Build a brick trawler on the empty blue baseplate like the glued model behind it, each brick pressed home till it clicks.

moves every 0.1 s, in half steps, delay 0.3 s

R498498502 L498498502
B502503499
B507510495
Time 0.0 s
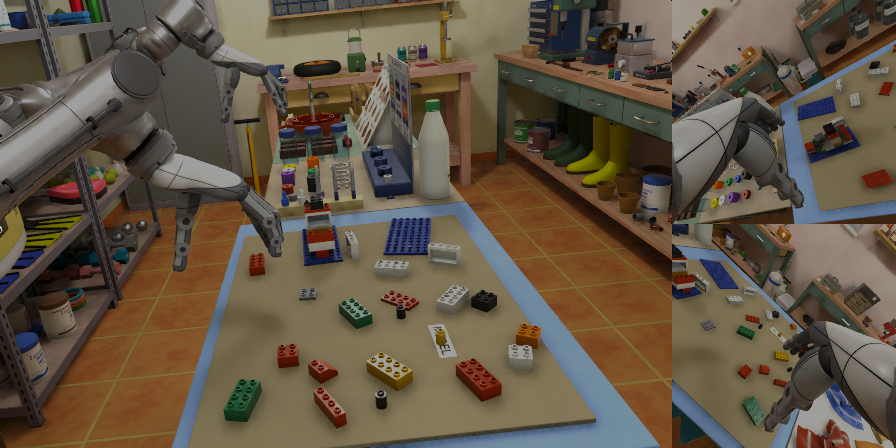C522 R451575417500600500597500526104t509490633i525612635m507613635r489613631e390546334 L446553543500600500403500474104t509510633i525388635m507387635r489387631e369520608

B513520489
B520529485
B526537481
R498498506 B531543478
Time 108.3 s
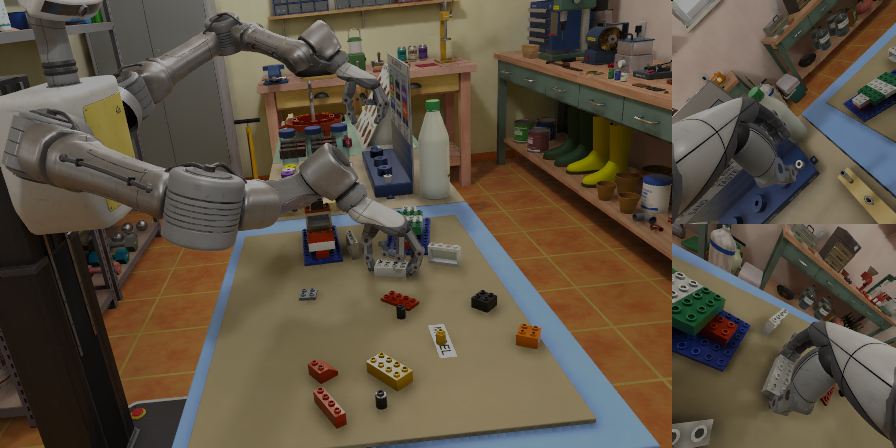C522 R511625496500600500595500469060t512512634i526588635m507588636r489544571e443562426 L508575612500600500401500517044t514479634i526419635m507419635r489456571e412516671

R509456529500496500500t504545486r500500497e520474525
R516456550500492500500t504545486i498475496m499477494r500500497
R524460569500490500500t504543488i498477497m499479495r500501497
R527466577500488500500t503539490i499479497m499481495r500501497
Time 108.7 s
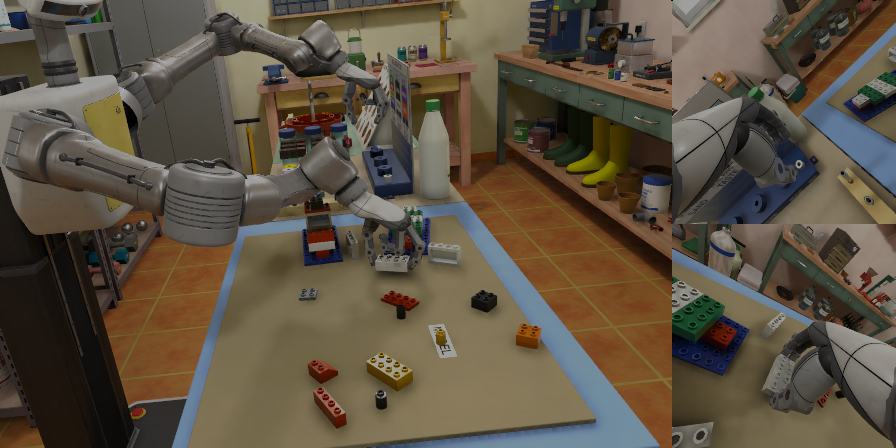C522 R512621497500600500595500469057t513515634i525588635m507589635r489544567e444560426 L508575612500600500401500517044t514479634i526419635m507419635r489456571e412516671

R527472575500488500500t503536491i499481497m500482496r500501497
R523478565500488498500t502533492i499482497m500484496r500501497e528490560
R515492544500492498500t502532493i498483498m500484497
R508504525t502530494i498484498m499485497r500501499
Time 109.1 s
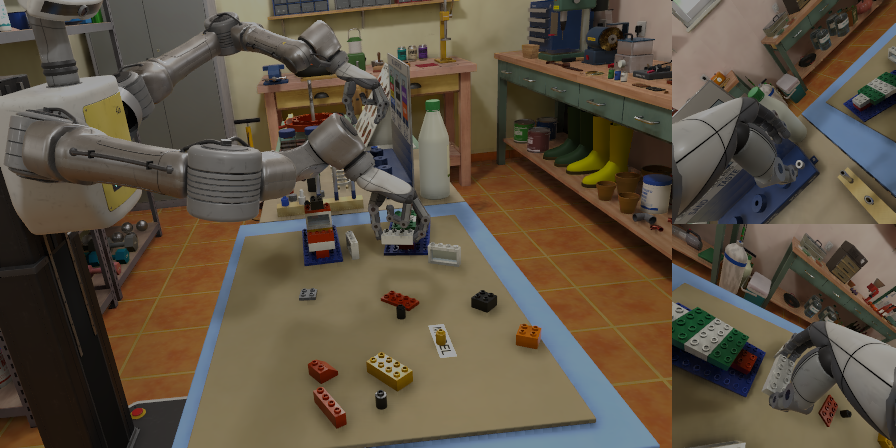C522 R517613511499600500597501476057t513515634i525588636m507588635r489545563e450556437 L508575612500600500401500517044t514479634i526419635m507419635r489456571e412516671

R502506510t502530494
Rt502530494r500501500
R498500498t502533493i499482498m499484497
Rt503537491i499481497m500482496
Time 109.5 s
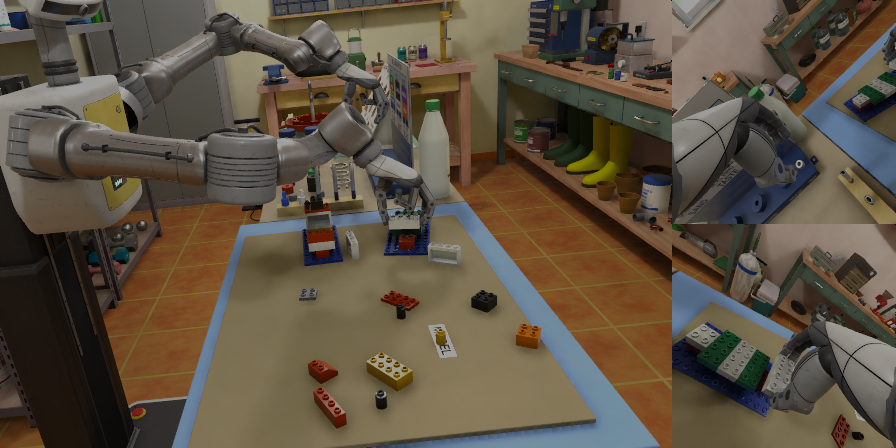C522 R521611522500600499598500482057t513515634i526588635m507589635r489546561e454555446 L508575612500600500401500517044t514479634i526419635m507419635r489456571e412516671

Rt503539490i499480497m500481495
Rt503539490
Rt503538490
Rt503538491m499482496
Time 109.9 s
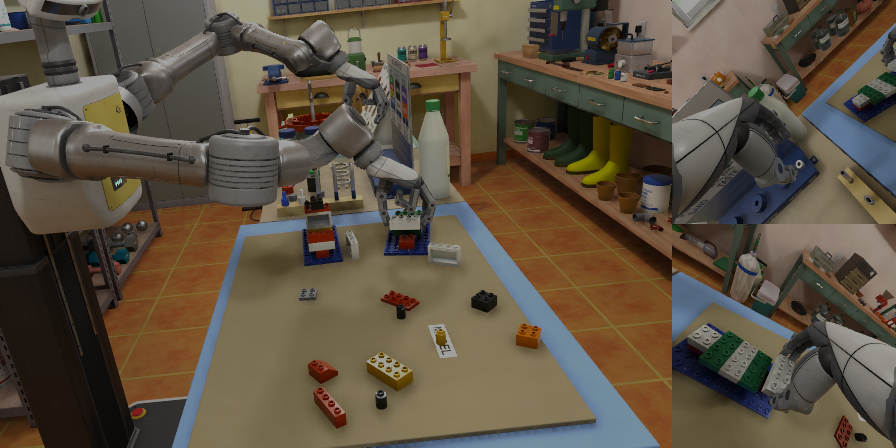C522 R521612522500600500598500482057t513514634i526588635m507588635r489547561e455555446 L508575612500600500401500517044t514479634i526419635m507419635r489456571e412516671

Rt503537491i498481497
R497502496t503537491
R499508496500502500500t503536491m499483496
R500514498t503536492
R498516498t503535492i498482497
R498516500t503535492
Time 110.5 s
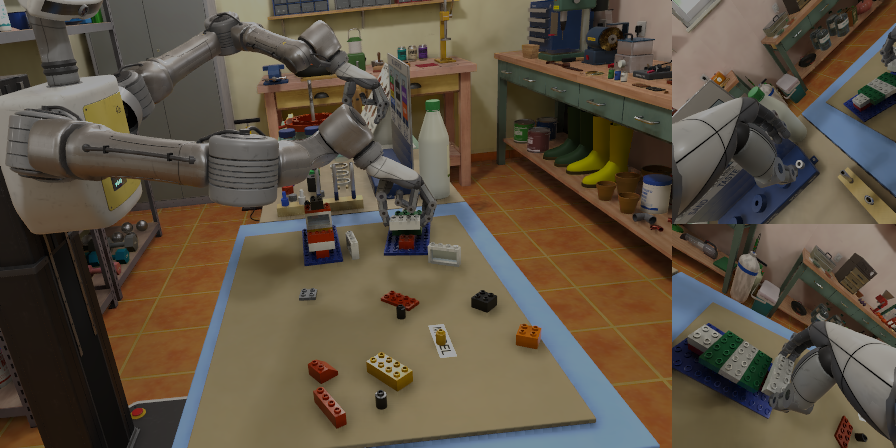C522 R521612522500600500598500482057t513514634i526588635m508588635r489547561e454556446 L508575612500600500401500517044t514479634i526419635m507419635r489456571e412516671

R498514502t503535492
R500512500t503535492
R500508498t503535492
R498504498t503535492
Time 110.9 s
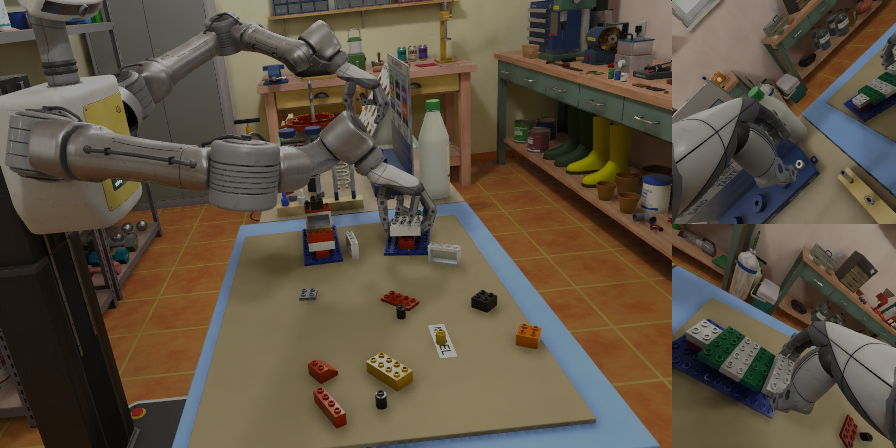C522 R521616522500600500598500481057t513514634i526588635m508588635r489547561e454558447 L508575612500600500401500517044t514479634i526419635m507419635r489456571e412516671

Rt503535492
Rt503535492
Rt503535492
Rt503535492
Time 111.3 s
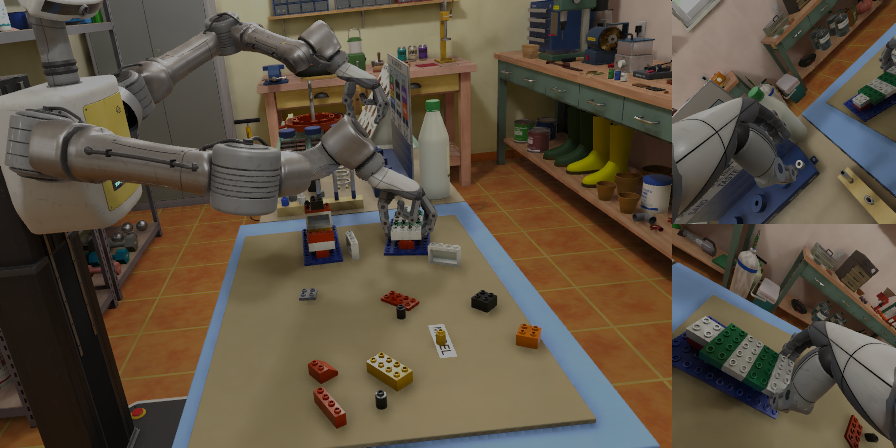C522 R522618522500600500598500481057t513514634i526588635m508588635r489547561e454559447 L508575612500600500401500517044t514479634i526419635m507419635r489456571e412516671

Rt503535492
R498502498t503535492
R498506498t503535492
R498512498t503535492
R498516498t503535492
R498518498t503535492
R498518498t503536492i498482498
R498516498t503536492
Rt503536492
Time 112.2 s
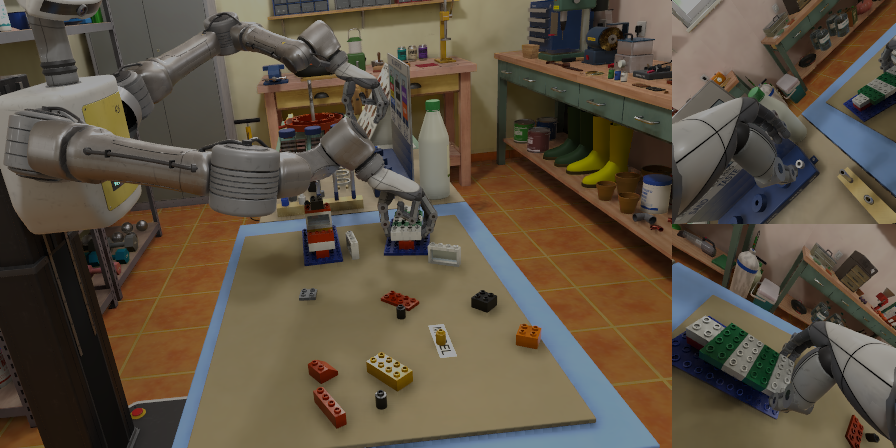C522 R522619522500600500598500481057t513514634i526588635m508588635r489547561e454560447 L507574612500600500401500517044t514479634i526419635m507419635r489456571e412516671

Rt503537491
R498510498t503537491m499483496
R498504498t503538491i498481497
R498504498t503538490m499482496
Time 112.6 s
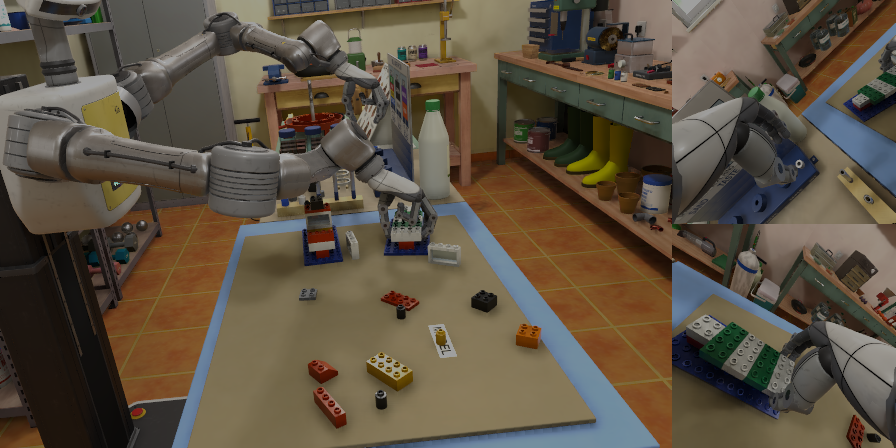C522 R522619522500600500598500481057t513514634i526588635m507588635r489547561e454560448 L507574612500600500401500517044t514479634i526419635m507419635r489456571e412516671

Rt504538490
Rt503538490
Rt503538490
Rt502529494i499485498m499487497
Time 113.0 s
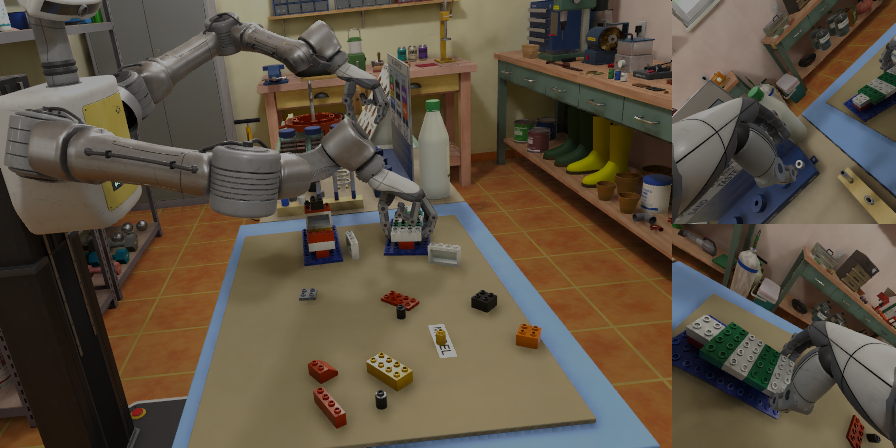C522 R522619522500600500598500481057t513514634i525588635m507588635r489547561e454560448 L508575612500600500401500517044t514479634i526419635m507419635r489456571e412516671

R498502498t501510499i500495500m500495499
R498500498t500499500i500501500m500501500
hold
Ri500501500m500501500
Rt500501500i500501500m500501500
Rt500498500i500503500m500503500
R498498498t499493500i500507500m500507500r500499503
R498494498t499491500i500508500m500509500r500498506
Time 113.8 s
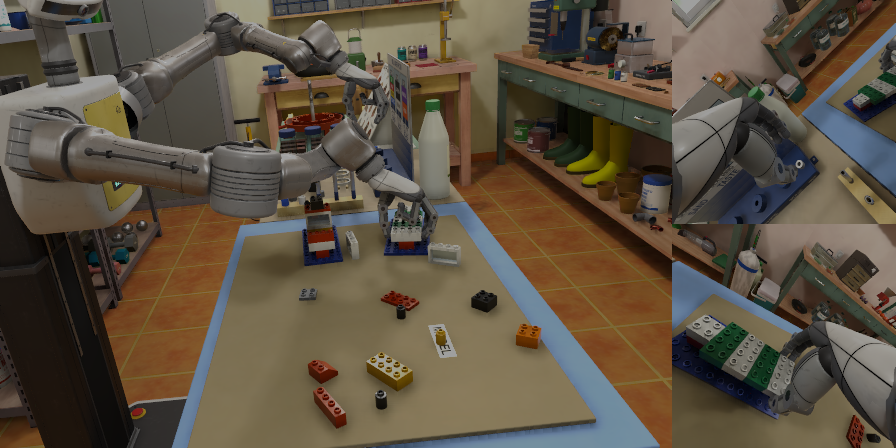C522 R522619522500600500598500481062t512512634i526590635m507590635r489547561e454560447 L508575612500600500401500517044t514479634i526419635m507419635r489456571e412516671

R497480496t499495500i500505500m500505500r500497507e502486500
R496466490i500501500m500501500r500498507e501476494
R491462461500492500500t500501500i500499500m500498500e487478462
R486468429500484500500r500500503e472476428
R482484406502480500500i500499500e459480410
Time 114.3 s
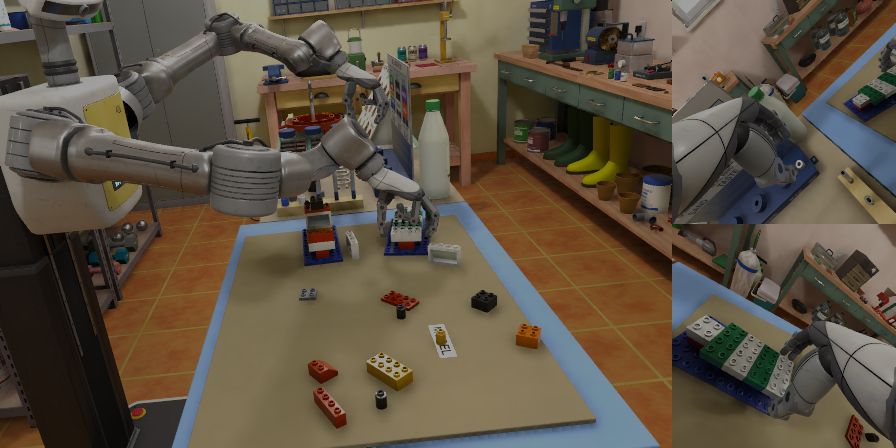C522 R522618522500600500598500481078t511504634i526598635m507599635r489544566e454559447 L508575612500600500401500517044t514479634i526419635m507419635r489456571e412516671

R481496398500476500500
R481500396500474500500
R479502396500476502500
R478502394500476502500e436478421
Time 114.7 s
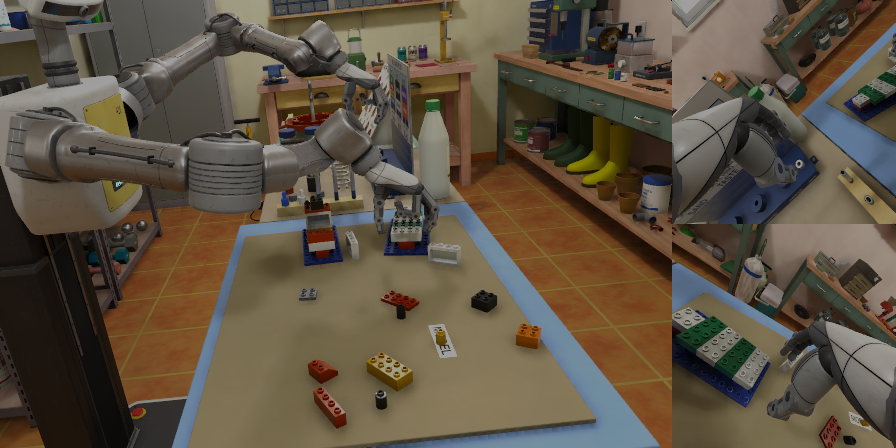C522 R519612509500600500600500491076t511505634i526597635m507597635r489543571e449553433 L508575612500600500401500517044t514479634i526419635m507419635r489456571e412516671

R480502394500476500500e436474430
R480502394500476500500e433476436
R479500396502476500500e434470446
R479502396500476500500
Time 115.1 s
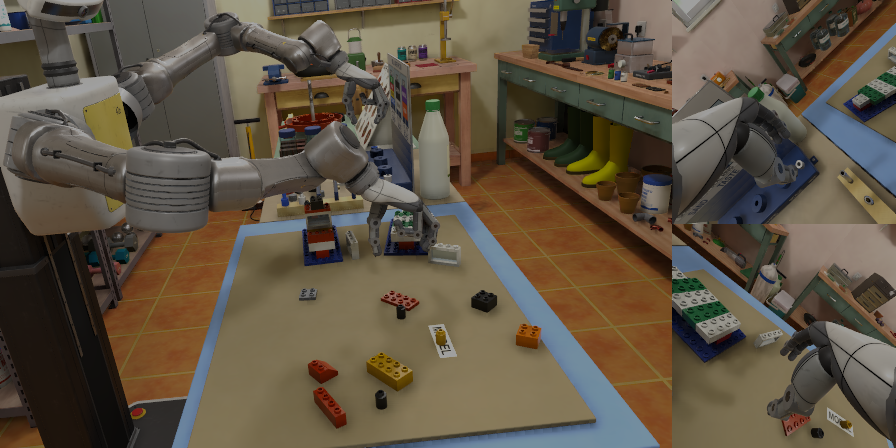C522 R515612486500600500599500511075t511505634i526597635m507597635r489543571e434550413 L508575612500600500401500517044t514479634i526419635m507419635r489456571e412516671

R481500396500476500500
R481502396500476500500
R481500396500476500500
R481500396500476500500
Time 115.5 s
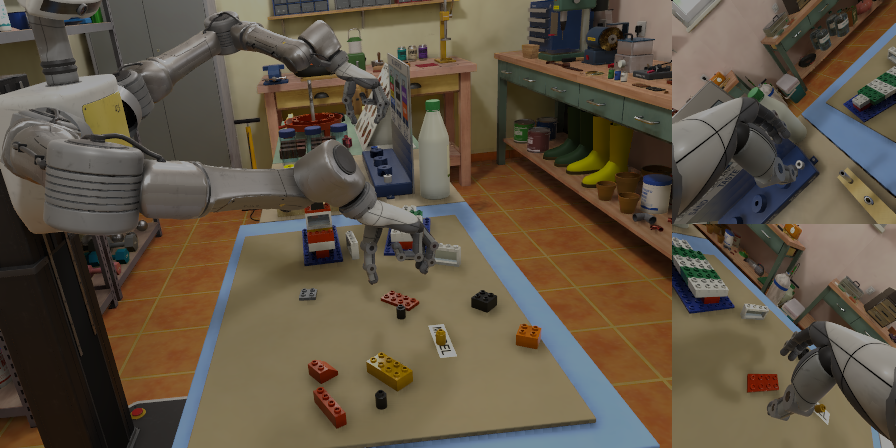C522 R511613463500600500596500529075t511505634i526597635m507597635r489543571e419543400 L508574611500600500401500517044t514479634i526419635m507419635r489456571e412515671

R481502396498476500500
R479502396498476502500
R480502402498478502500
R483500424500480500500
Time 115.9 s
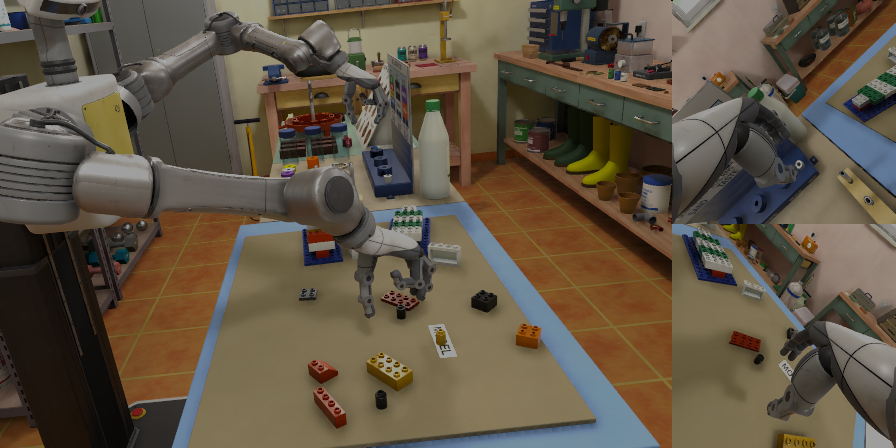C522 R507613439501600501589499546075t511505634i526597635m507597635r489543571e407536393 L508575611500600500401500517044t514479634i526419635m507419635r489456571e412515671

R487498447500486500500
R493498473498492500500
hold
hold
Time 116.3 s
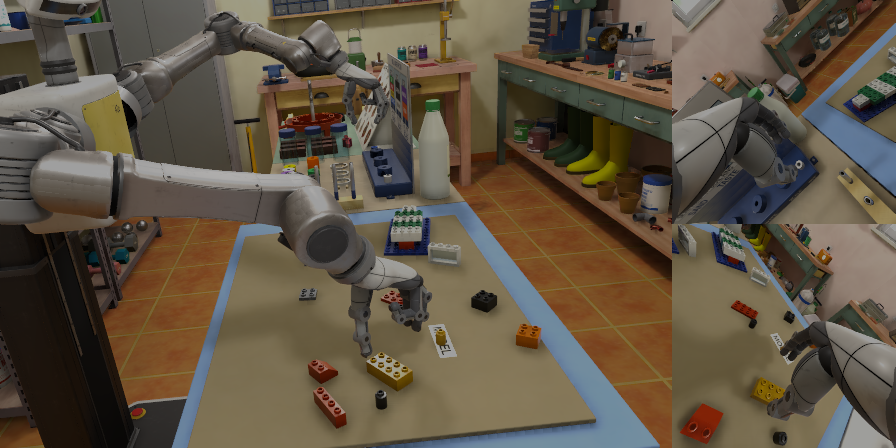C522 R503614418500600501580499560075t511505634i526597635m507597635r489543571e402535391 L508575611500600500401500517044t514479634i526419635m507419635r489456571e412515671

hold
hold
hold
hold
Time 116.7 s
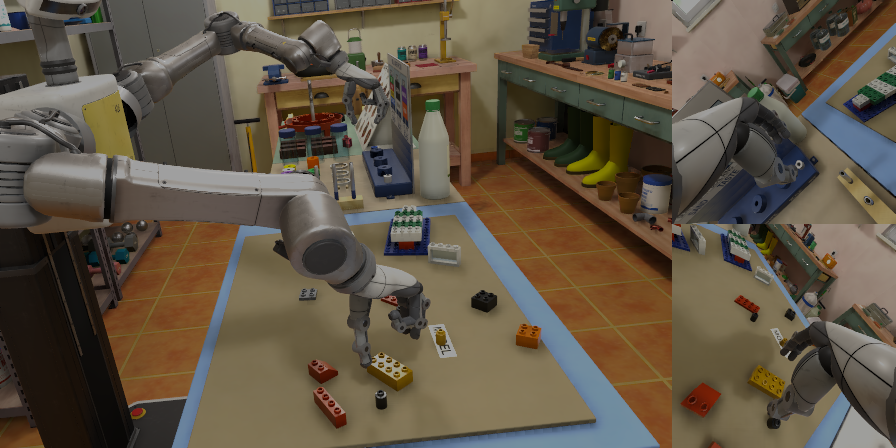C522 R503614415500600500578500563075t511505634i526597635m507597635r489543571e401536391 L508575611500600500401500517044t514479634i526419635m507419635r489456571e412515671

R497496505
hold
hold
R498498502
hold
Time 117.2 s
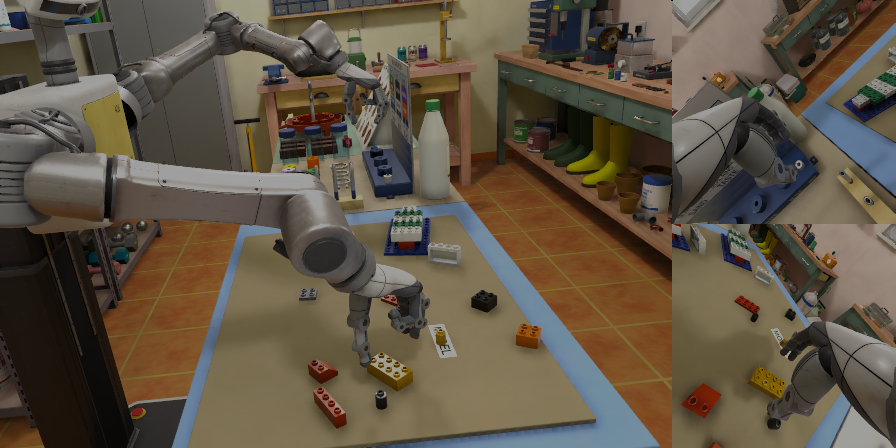C522 R502614415500600500578500563075t511505634i526597635m507597635r489543571e401536391 L508575611500600500401500517044t514479634i526419635m507419635r489456571e412515671

hold
R498518502t501504500i500496500m500496500
R496540501t501508500i500492500m500493500
R496544501t502510500i500490500m500490500
R498534502t502510500i500494500m500490500e517516505
R498520500t501504500i500495500m500495500e513506506
Rt500503500i500496500m500496500
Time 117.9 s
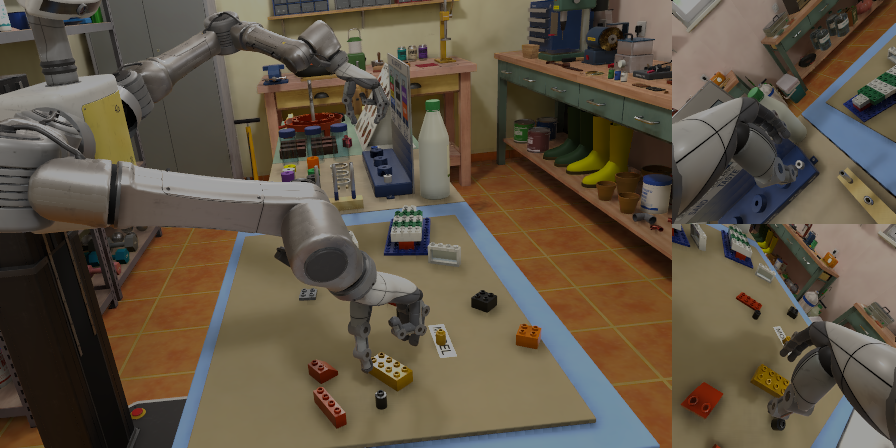C522 R502619415500600500578500563068t512509634i526593635m507593635r489543571e402538391 L508575611500600500401500517044t514479634i526419635m507419635r489456571e412515671

Rt500502500i500498500
Rt501514498i499493499m499493498r500500498
Rt500501500i500498500m500498500r500500501
R498498502t500501501i500495501m500496501r500500501
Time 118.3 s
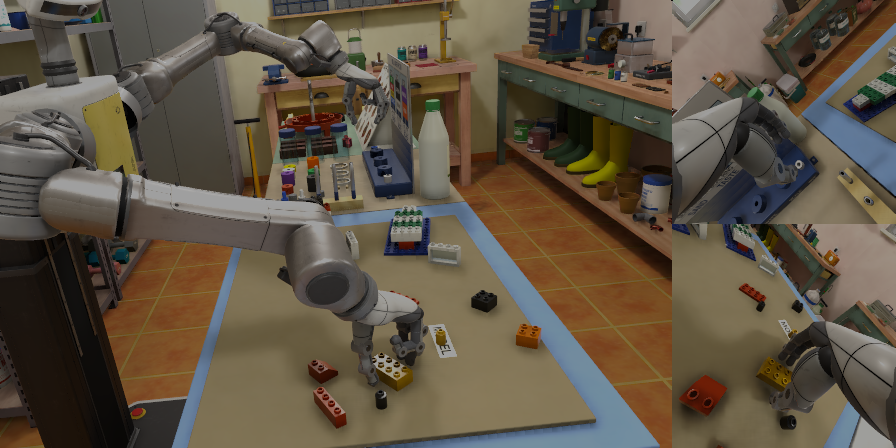C522 R502624415500600500578500563051t513517634i526585635m507584635r489543571e404539392 L508575611500600500401500517044t514479634i526419635m507419635r489456571e412516671

R498500502t500501501i500494500m500495501
Rt501507500i500490500m500491500
Rt502510500i500489500m500489500
Rt502510500i500496500m500495500
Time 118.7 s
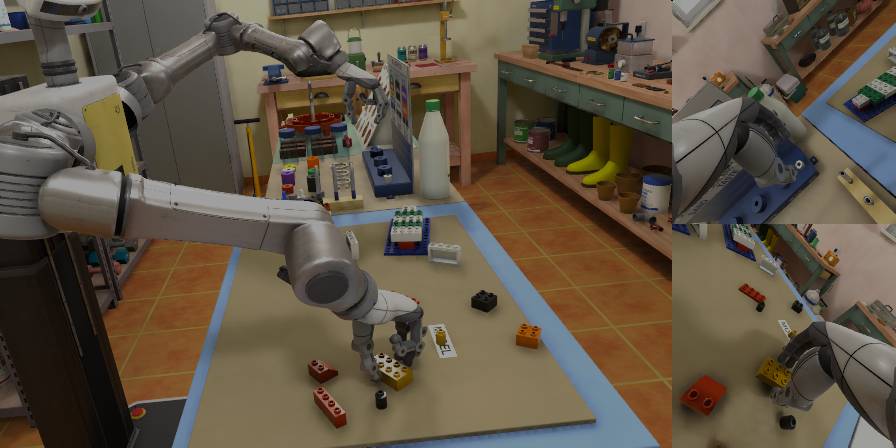C522 R502624415500600500578500563042t514522634i525580635m507580635r489543571e404539392 L508575611500600500401500517044t514479634i526419635m507419635r489456571e412516671

Rt500505499i500497499m500497499
Rt502522493i498489496m499490495r500500497
Rt504537484i497481493m499482491
Rt505542481i497479492m499480490r500500497
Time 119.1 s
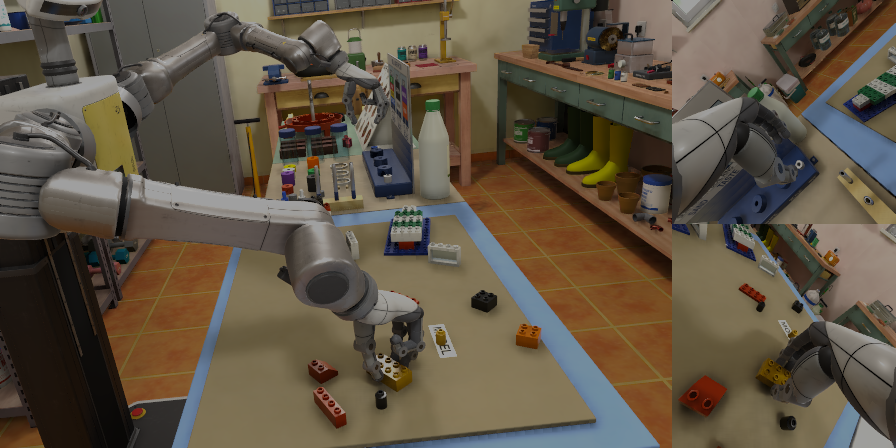C522 R502624415500600500578500563028t515527635i526571636m507571636r489543572e404539392 L508575611500600500401500517044t514479634i526419635m507419635r489456571e412516671

R498494502t505542481i497477491m499478490r500500497
R499478506t505541481r500500497
R501464516t505541481r500500497
R504462538500494500500t505541481r500500497
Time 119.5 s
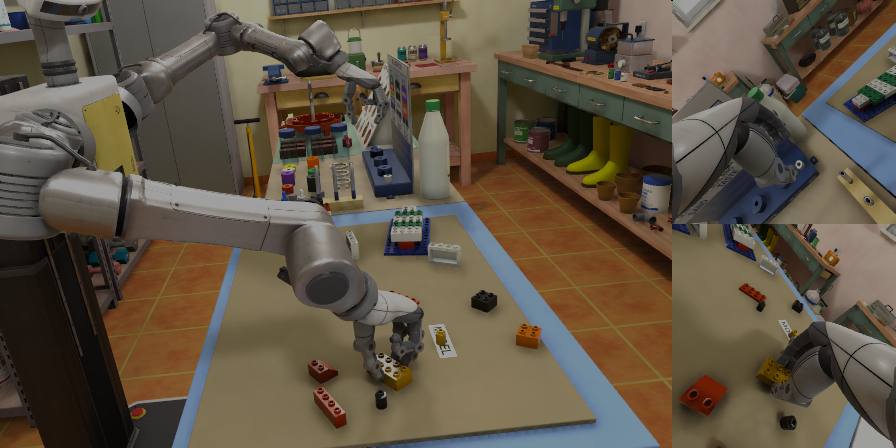C522 R502624415500600500578500563025t515530634i525571635m507571635r489543569e404539392 L508575611500600500401500517044t514479634i526419635m507419635r489456571e412516671

R509468563500488500500t505541481r500501497
R512478583500486500500t504541481r500501497
R513486591500484500500t504541481
R514488595500482500500t504541481r500501498e544504523
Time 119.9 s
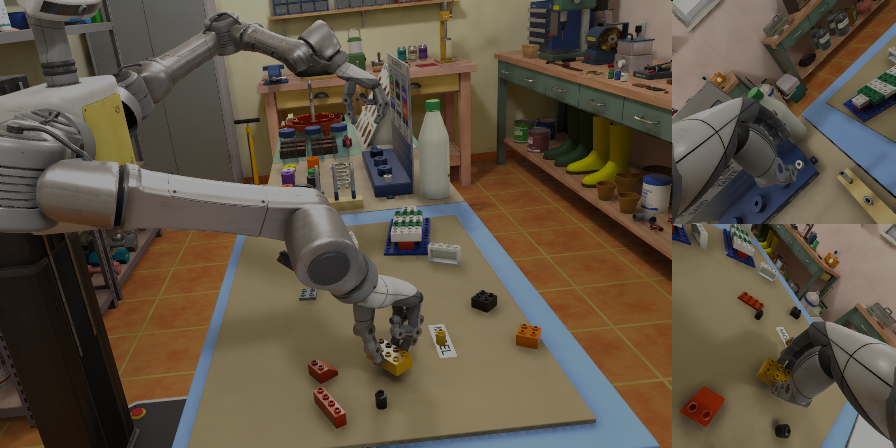C522 R503619419500600500576500564025t515530634i524571635m507571635r489543565e404537392 L508574611500600500401500517044t514479634i526419635m507419635r489456571e412516671

R514488595502482500500t504541481
R516486595502484500500t504541482i498477492r500501499
R514488597500484500500t504541482r500502499
R514488597500484500500t504541482
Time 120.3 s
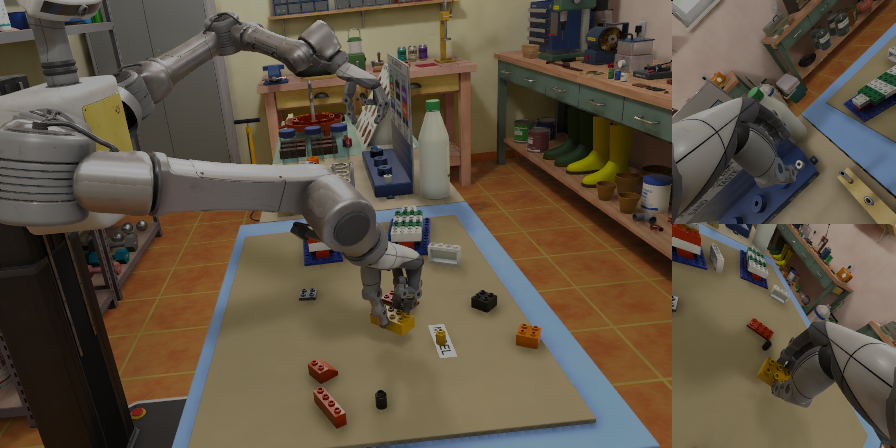C522 R506615438500600500568500573025t515530634i524571635m507571635r489545562e411538395 L508575611500600500401500517044t514479634i526419635m507419635r489456571e412516671

R514488595502484500500t504540482m499479491e555508539
R514488595502482500500t503539483i497478492e556508543
R514488595500482498500t503538483m499480491e554508546
R514490593500484498500t503538484i497479493
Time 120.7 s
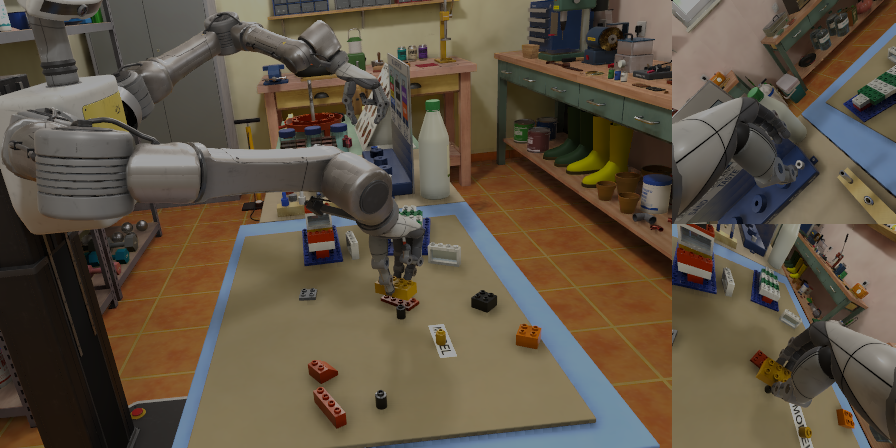C522 R510613459500600500558500581025t515530634i525571635m507571635r489547560e421540401 L508575611500600500401500517044t514479634i526419635m507419635r489456571e412516671

R514490593500484500500t503537484
R514488595500484500500t503537484
R514488595502484500500t503537485e555508564
R514488593502484498500t502537485m499481492
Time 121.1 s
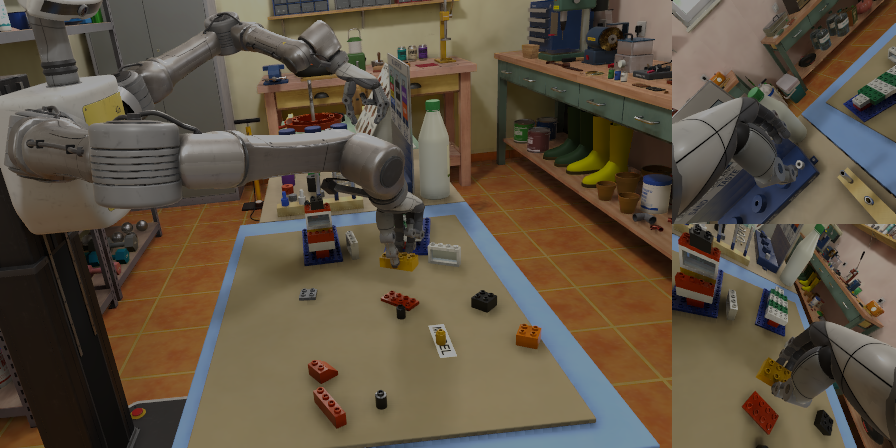C522 R513611478500600500548500588025t515530634i525571635m507571635r489547560e432541411 L508575611500600500401500517044t514479634i526419635m507419635r489456571e412516671

R514488593500484498500t502536485i498480493
R514490597500484500500t502536485
R516490599500482500500t502536485
R513496589500484498500t502536485e542508582
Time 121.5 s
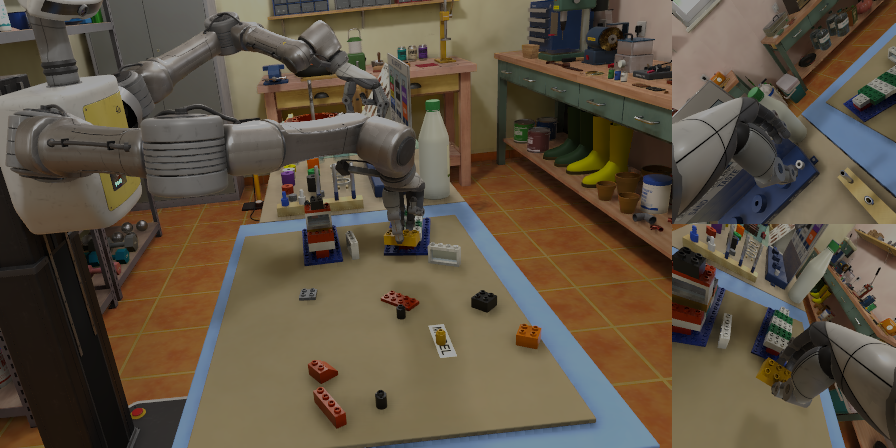C522 R518609501500600500535500594025t515529634i525571636m507571635r489547560e443542423 L508575612500600500401500517044t514479634i526419635m507419635r489456571e412516671

R511498575502486498500t502535486
R507506554502490498500t502535486
R501512532500494498500t502535486
R500508512t502535486
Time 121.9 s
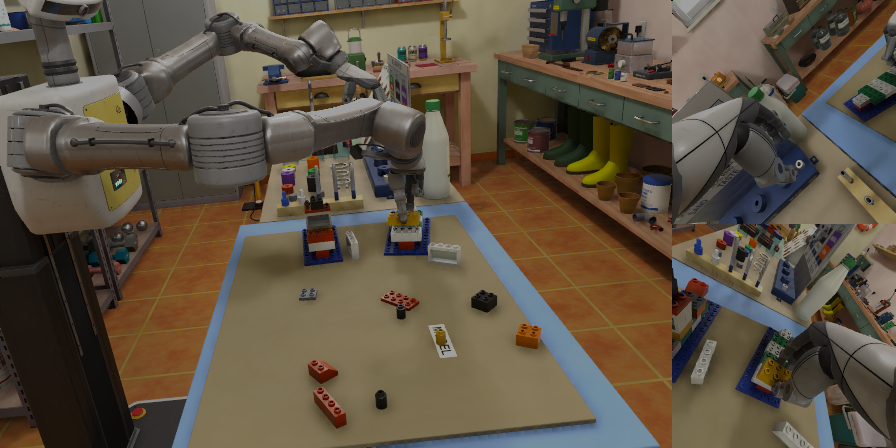C522 R521608522499600500523501597025t515529634i526571636m507571635r489547560e453544440 L508575612500600500401500517044t514479634i526419635m507419635r489456571e412516671

R498502500502500500500t502535486
Rt502535486
R498498498t502535486
Rt502535486
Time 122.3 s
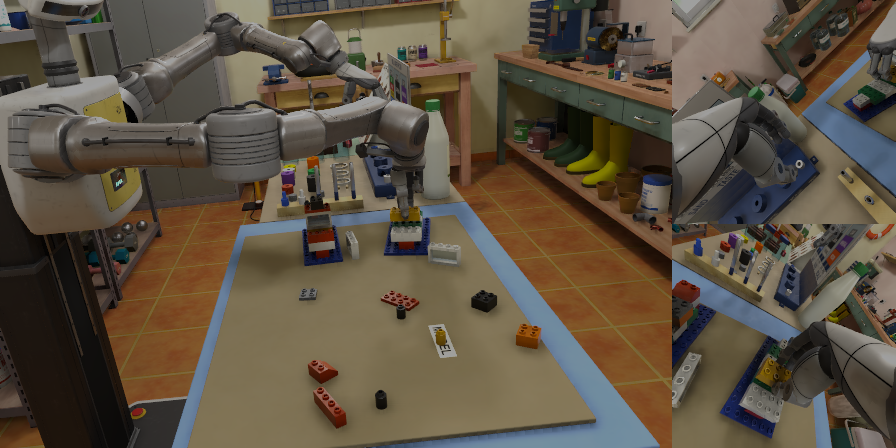C522 R523610531500600500518500598025t515529634i526571636m507571635r489547560e456547448 L508575612500600500401500517044t514479634i526419635m507419635r489456571e412516671

Rt502535486
Rt502535486
Rt502535486
Rt502535486
Rt502535486
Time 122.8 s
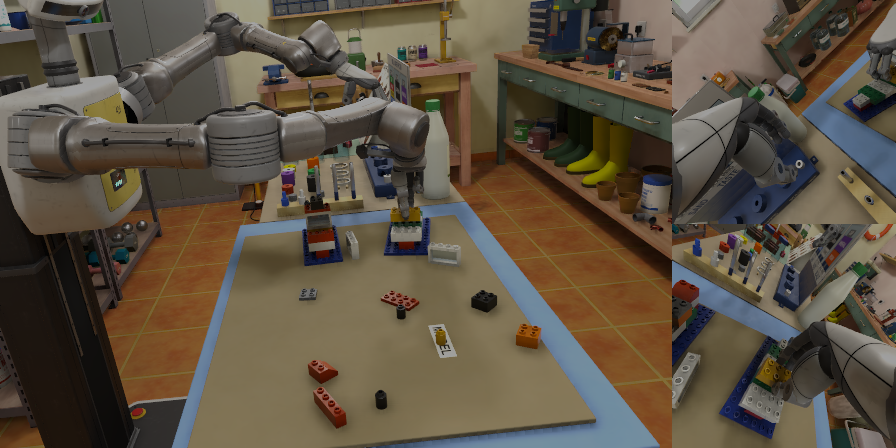C522 R523610531500600500518500598025t515529634i526571636m507571635r489547560e456547448 L508575612500600500401500517044t514479634i526419635m507419635r489456571e412516671

R497498496t502535486
R497498494t502535486
Rt502535486
Rt502535486
Rt502535486
Rt502535486
R498500498t502535486
R499504496t502535486
R501508496t502535486
R500510498t502535486
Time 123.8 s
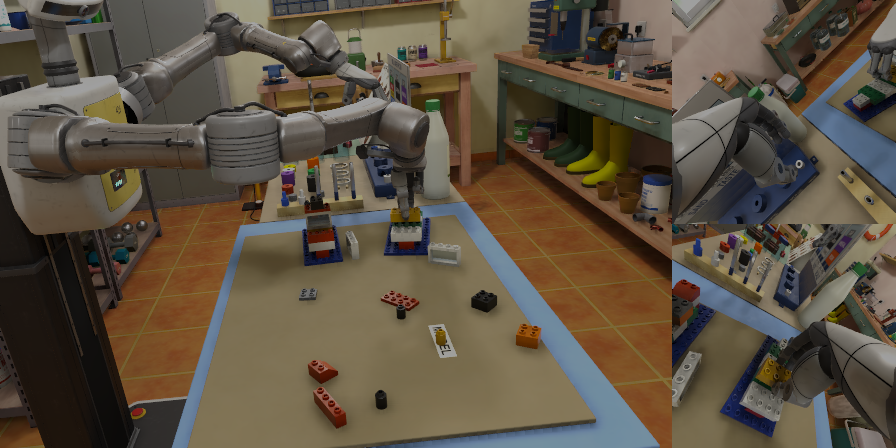C522 R523610531500600500518500598025t515529634i526571636m507571635r489547560e455547448 L508575612500600500401500517044t514479634i526419635m507419635r489456571e412516671

R498508500t502535486
Rt502535486
R496500499t502535486
Rt502535486
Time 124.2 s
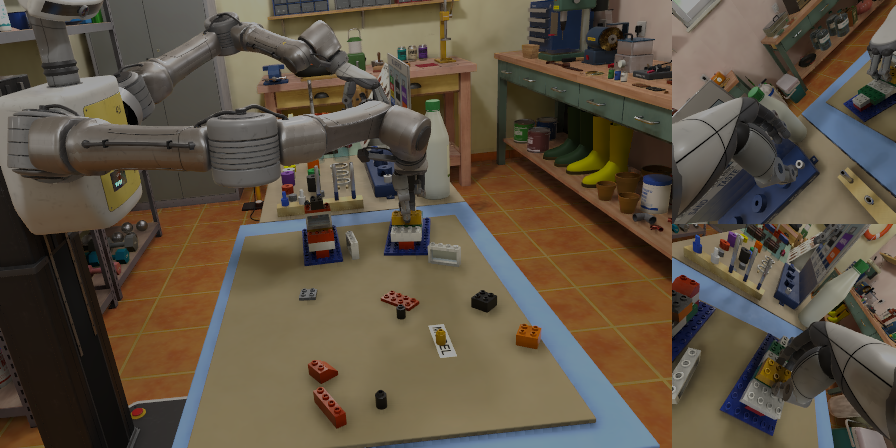C522 R523612530500600500518500598025t515529634i526571636m507571635r489547560e456548448 L508575612500600500401500517044t514479634i526419635m507419635r489456571e412516671

Rt502535486
Rt502535486
Rt502535486
R498504498t502535486
R498512498t502535486
R496518499t502536485
R498524498498500500500t502537485i497480493
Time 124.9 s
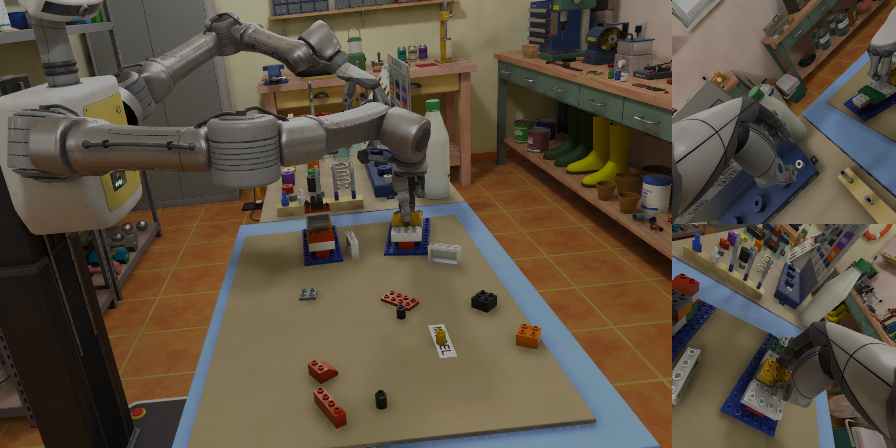C522 R523612530500600500518499598025t515529634i526571636m507571635r489547560e456549448 L508575612500600500401500517044t514479634i526419635m507419635r489456571e412516671

R498528498t503539483i497479492m499480491
R497530496t505542482i497478492m499480491
R497530496t505542481m499479491
Rt505543481m498480491
